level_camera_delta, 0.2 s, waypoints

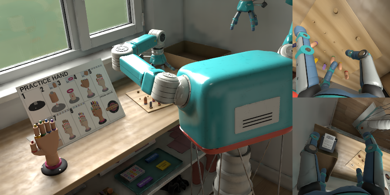R 467 469 1643, 0 100 0, -94 0 -35, 126, tips 0 -73 123, 72 0 123, 0 72 123, -72 0 123. L 21 694 1582, 0 100 -1, -52 1 85, 33, tips 0 23 123, 94 0 110, 0 -24 123, -96 0 108. Base. Camera 797, -3 46 89, 100 7 0

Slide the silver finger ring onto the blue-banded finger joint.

R500500500 L530513540501498500499t500500500i503500498m500500500r501500500
